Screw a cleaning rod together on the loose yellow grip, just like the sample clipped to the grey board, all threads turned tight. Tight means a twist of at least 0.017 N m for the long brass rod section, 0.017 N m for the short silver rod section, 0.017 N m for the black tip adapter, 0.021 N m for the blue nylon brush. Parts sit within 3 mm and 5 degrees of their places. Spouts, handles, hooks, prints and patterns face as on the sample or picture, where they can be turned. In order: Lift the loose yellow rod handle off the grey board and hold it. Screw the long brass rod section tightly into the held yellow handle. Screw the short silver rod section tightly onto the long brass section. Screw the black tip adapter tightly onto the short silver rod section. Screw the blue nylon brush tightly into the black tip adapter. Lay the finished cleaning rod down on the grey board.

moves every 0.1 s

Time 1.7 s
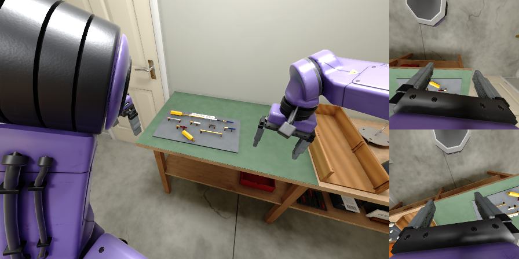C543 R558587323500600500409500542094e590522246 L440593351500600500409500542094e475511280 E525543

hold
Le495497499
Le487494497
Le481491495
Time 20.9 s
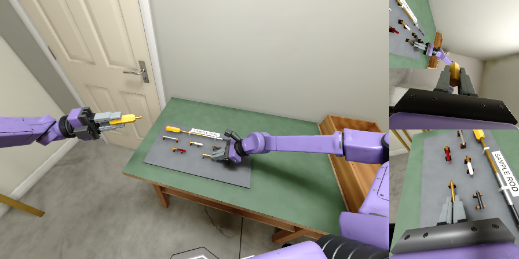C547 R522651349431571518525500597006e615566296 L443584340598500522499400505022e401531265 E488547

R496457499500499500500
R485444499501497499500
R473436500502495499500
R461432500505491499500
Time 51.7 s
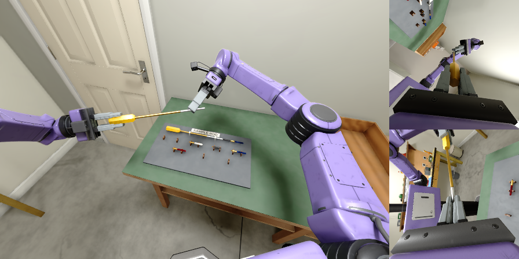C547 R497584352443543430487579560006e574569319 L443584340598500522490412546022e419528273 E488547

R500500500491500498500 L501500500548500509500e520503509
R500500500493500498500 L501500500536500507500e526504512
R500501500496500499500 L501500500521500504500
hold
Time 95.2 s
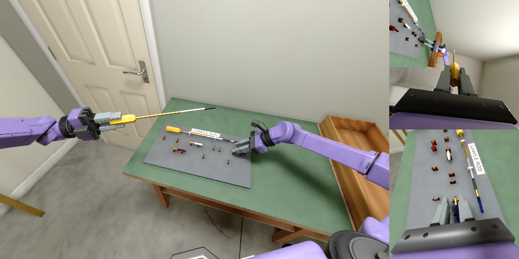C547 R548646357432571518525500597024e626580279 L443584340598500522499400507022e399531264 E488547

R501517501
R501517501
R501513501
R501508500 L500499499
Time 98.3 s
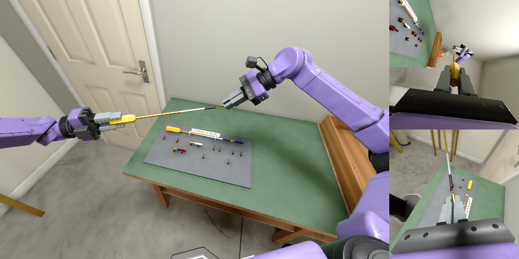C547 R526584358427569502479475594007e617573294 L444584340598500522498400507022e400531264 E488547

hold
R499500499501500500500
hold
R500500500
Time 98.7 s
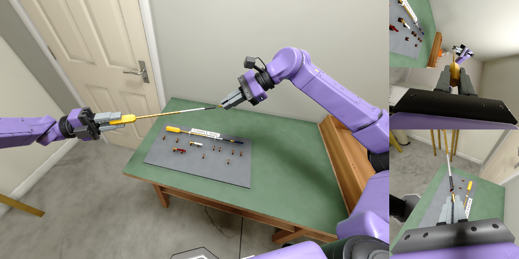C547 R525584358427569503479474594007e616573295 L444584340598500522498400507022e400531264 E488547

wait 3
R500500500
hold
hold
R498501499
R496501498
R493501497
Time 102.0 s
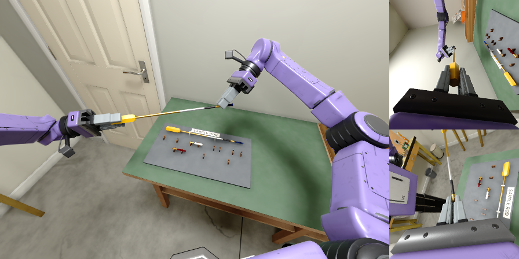C547 R522585358438563454481545587007e597569311 L443585340598500521490589544022e409529269 E488547

R500500499484499497500 L501499501575499515500
R499500499485500497500 L500499500575499515500e514498505
R499500499485500497500 L500499500575499515500
R499500499485500497500 L500499500576499515500e515498506
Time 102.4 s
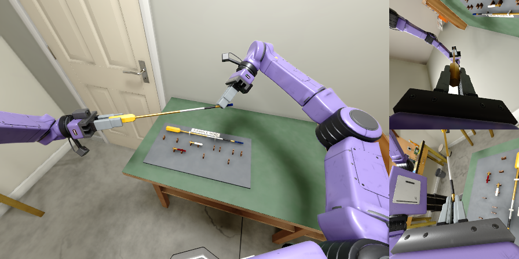C547 R522584357441556443483561578007e591568314 L443584340598501521479521596022e413528271 E488547

R500499500485500497500 L501498500576499515500
R500500500485500497500 L501499500576500514500e515500507
R500500500485500497500 L501499500575500515500
R499500500485500497500 L501499500574500514500
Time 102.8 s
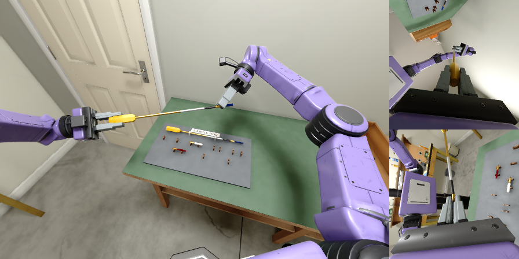C547 R522585357443547433485574565007e585567316 L443584340598501522484436575022e418528273 E488547

R500500500487501497500 L501499500566500513500e513502507
R500500499489500497500 L501499499558500511500
R500500499490500498500 L501499499550500510500e520504510
L501499499535501506500e519505509
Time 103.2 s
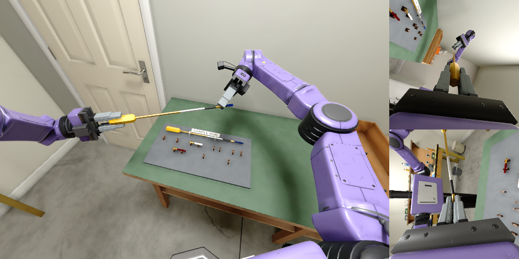C547 R522585357444540427488583555007e580567318 L443584340598500522496402518022e423528275 E488547

L501500500519501503500
hold
hold
R499499500 L500499499
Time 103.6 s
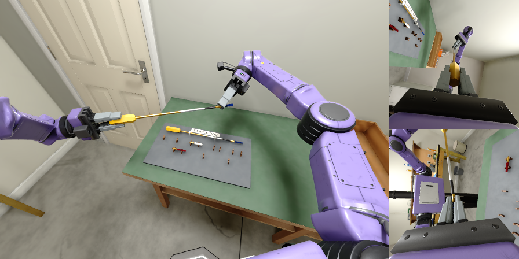C547 R522585357444539427488584553007e579567318 L443584340598500522498400508022e427529277 E488547

hold
hold
R500500500500501500519
hold
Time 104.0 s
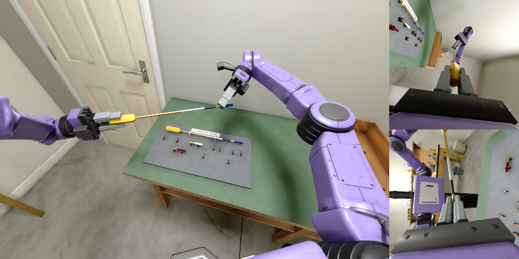C547 R522585357444539427488584553007e579567318 L443584340598500522498400508022e427529277 E488547

hold
hold
hold
hold
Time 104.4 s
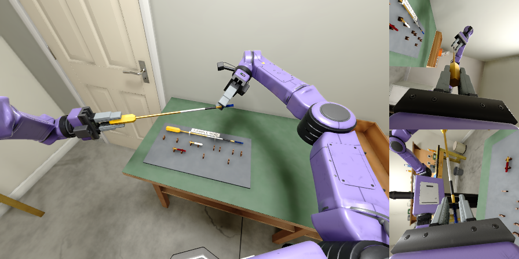C547 R522585357444539427488584553026e580567318 L444584340598500521498400508022e427529277 E488547

hold
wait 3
R500500500501501502500 L500500500476500494500
R501500500503504504500 L500500500452500489500
R502501500507508508500 L500499500433500485500e484496492
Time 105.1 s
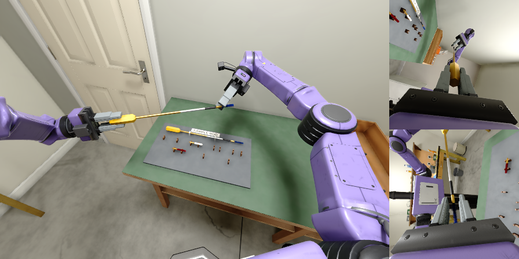C547 R522585357442539428487583555026e581568317 L444584340598500521493405530022e425529276 E488547

R503500500511512512500 L500499499427500484500
R503499501516516517500 L501499499426500484500e486497493
R504498501520518521500 L501499499426500483500
R503498501523518525500 L500499499426500483500e485499493
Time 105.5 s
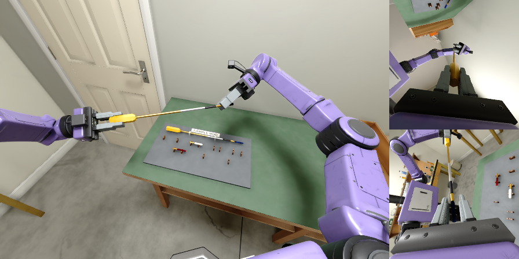C547 R523585357426537445484570569026e596576311 L444584340598500522480463591022e419528274 E488547

R503498501525517528500 L500499499425500483500
R503498501525515529500 L499499500425500483500e486500493
R503499501525513530500 L500499500425500483500
R502499501526510529500 L500500500426501483500e486501494
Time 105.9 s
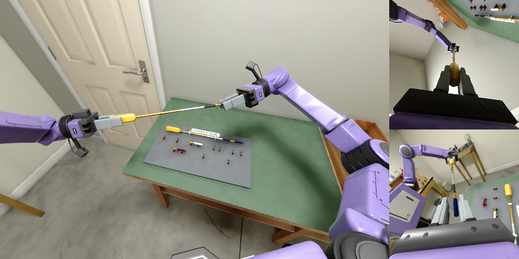C547 R524584358408522469479541589026e611583300 L444584340598500522481550585022e415528271 E488547

R501500501526507527500 L500499500426501483500
R501500501527504522500 L499500500426500483500e487502495
R500500500528502517500 L499500500425500483500
R500499499530500513500 L499500500425500483500e490502495
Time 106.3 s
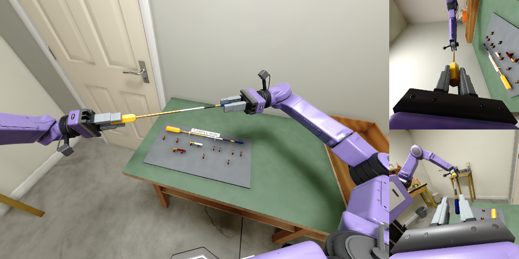C547 R524585358402503478479505598026e615588294 L443585340598500522496599515022e410528269 E488547

R500500499530500509500 L500499499425500483500
R500500500531500507500 L500499499426500483500e491502495
R500500500531500507500 L500499500426500483500
R500500500531500507500 L500499500426500483500e491503496
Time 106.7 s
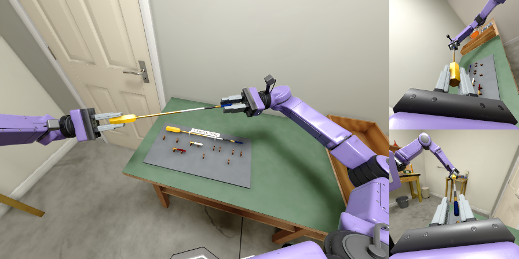C547 R524584358402500479480468593026e615589294 L444584340598500521514574434022e406529267 E488547

R500500500530499507500 L500500500425500483500
R500500500530500506500 L500500499425500483500e493502497
R500500500531500506500 L500500499425500483500
R500499499531500506500 L500499499426500483500e494501497
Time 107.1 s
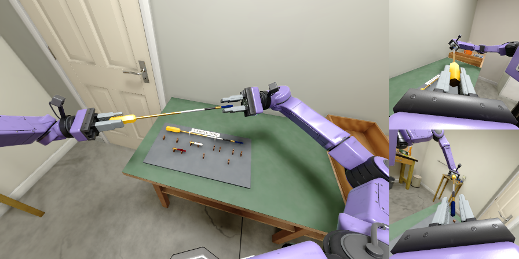C547 R524584358402500479484436575026e614591294 L444585340598500521521493402022e404530266 E488547

R500500499530500506500 L500499500426500483500
R500500499528500506500 L500499500426500483500e495501497
R500500500524500505500 L500500500425500483500
R500500500518500504500e497508500 L500499500425500483500e496501497
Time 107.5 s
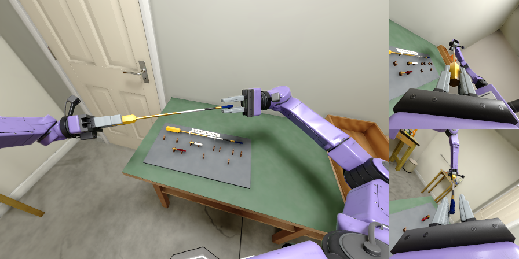C547 R524585358402500479489414550026e614592294 L444585340598500521512418444022e402531265 E488547

R500500500512500503500 L500499500429500484500
L500499500450500489500
R500500500503500500500 L500499499473500494500
hold
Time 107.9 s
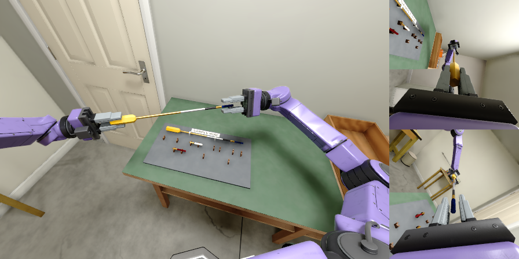C547 R524585358402500479492409540026e613594294 L444585340598500522499400505022e400531264 E488547

hold
L500499500500500499500
hold
R500499499500500500474
hold
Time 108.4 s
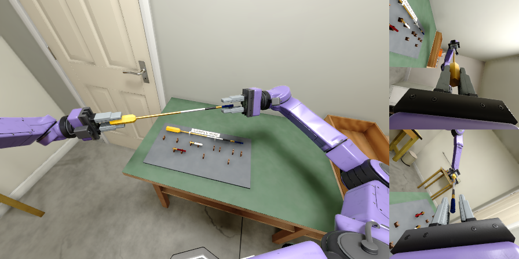C547 R524585358402500479491409540020e613594294 L444584340598500522498400507022e400531264 E488547

hold
R500500500
hold
L500500500
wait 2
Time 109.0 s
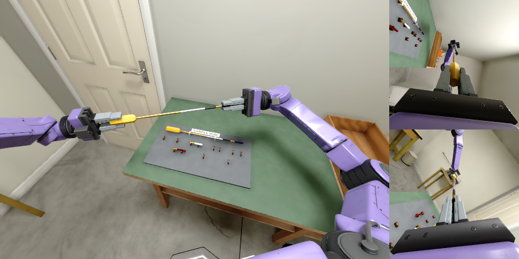C547 R524585358402500479491409540008e613594294 L444585340598500522498400507022e400531264 E488547

R500500499476500495500 L500499499524500505500
R500500499451500490500 L500499499548500510500e503499501
R500499499432500486500 L500499499567500515500
R500500500427500485500 L500500500573500516500e506498503
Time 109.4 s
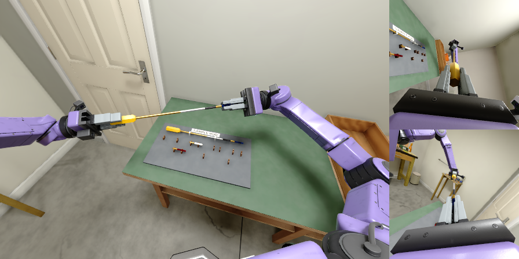C547 R524585358402501479482444581008e614592294 L444584340598499522509411455022e401531264 E488547

R500499500426500485500 L500500500574500516500
R500499500425500485500 L500501500575500517500e507498504
R500499500425500484500 L500501500575500517500
R500499499425500484500 L500500499575500518500e509496503
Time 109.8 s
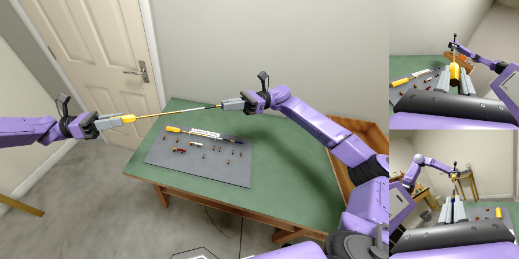C547 R524585358402501478479529593008e615589294 L444584340598499521521480404022e402531265 E488547

R500499499425500484500 L500500499574500518500
R500499499425501485500 L500500500574499518500e510495504
R500499500425501485500 L500501500574499517500
R500499500425501485500 L500501500575499517500e511496505
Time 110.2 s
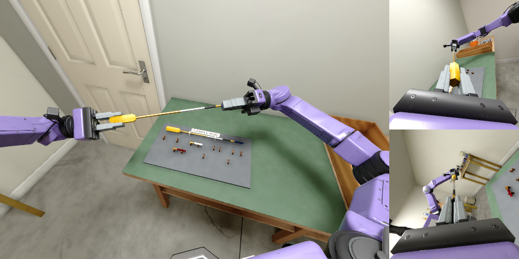C547 R524585358402500478492593536008e615585295 L444584340598499521517564425022e404530266 E488547

R499500500425500484500 L499500500575499517500
R500500499425500484500 L500500500575499517500e512496505
R500500499425500484500 L500499500575499517500
R500500499425500484500e501496500 L500499500575499517500e512497505
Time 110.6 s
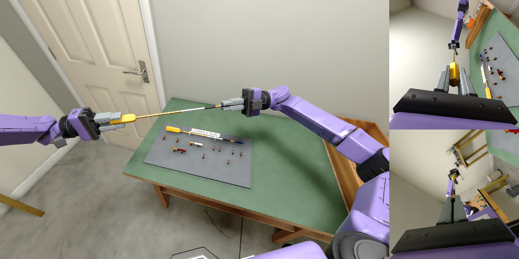C547 R524585358402500478511587452008e615583295 L444584340598500521499600502022e407529268 E488547

R500500500425500484500 L500499500575499516500
R500500500425500484500 L500499501575499516500e512498506
R500500500425500484500 L500499501575499515500
R500500499425500484500 L500499501575499515500e513499507
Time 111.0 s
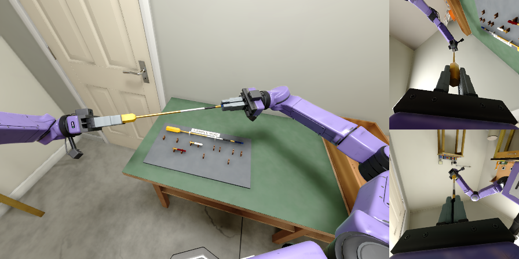C547 R524584358402499479521515403008e616581295 L444584340598501521483561578022e411528269 E488547

R500500499426499484500 L500499500575499515500
R500500499426499484500 L500499500575499515500e514500507
R500500499425499484500 L500499500575500515500
R499500500425500484500 L500499500575500515500e514501508
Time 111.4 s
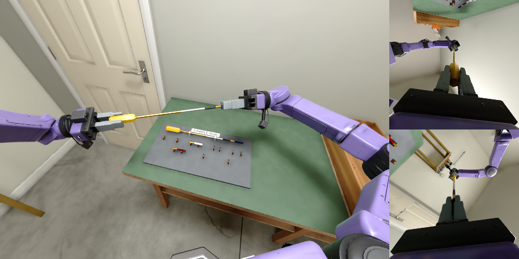C547 R524584358402499479516432428008e616578295 L444584340598501521480476595022e416527272 E488547

R499500500425500484500 L500499500575500515500
R500500499427499484500 L500499500574500514500e516502508
R500500499434499486500 L500499500567500513500
R500500499442500488500 L500500500558500511500
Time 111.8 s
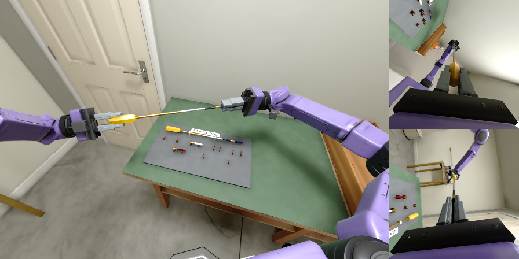C547 R524584358402500479500400501008e616575295 L443584340598501521491411545022e421528274 E488547

R500500500450500489500 L500500500550499510500e518504509
R500500500465500492500 L500500499535500507500e520504509
hold
R500499500493500499500 L501499500507500501500
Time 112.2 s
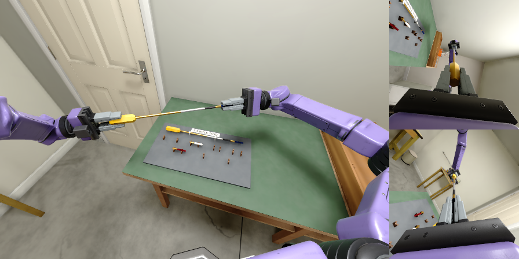C547 R524584358402500479491408539008e616573295 L443584340598500522498400509022e426529277 E488547

hold
hold
hold
hold
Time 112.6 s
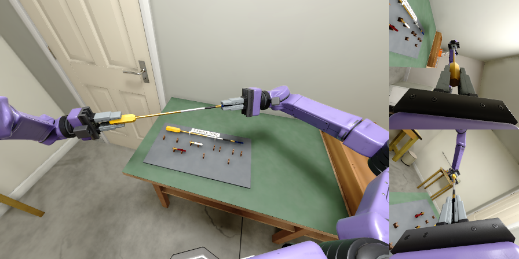C547 R524584358402500479491409540008e616573295 L444584340598500522498400508022e427529277 E488547

R500500499500500500516
hold
hold
hold
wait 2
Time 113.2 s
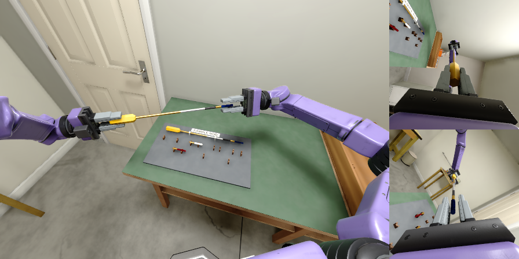C547 R524584358402500479491409540024e616573295 L444584340598500522499400508022e427529277 E488547

R500500500525500505500 L500500500476500494500
R500500500549500510500e500509500 L500500500452500488500e487498495
R500500500568500514500 L499499499433500484500
R500499500573500516500 L499499499427500483500e483497493
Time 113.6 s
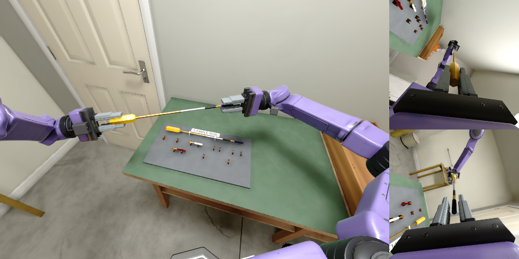C547 R524584358402500479500400498024e616575295 L444584340598500522489413549022e424528275 E488547

R500499500575500516500 L499499499426501483500
R500500499575500516500 L500499500426501483500e484499493
R500500499575500516500 L500499500426501483500
R500500499571500515500 L500500500429500484500e487499493
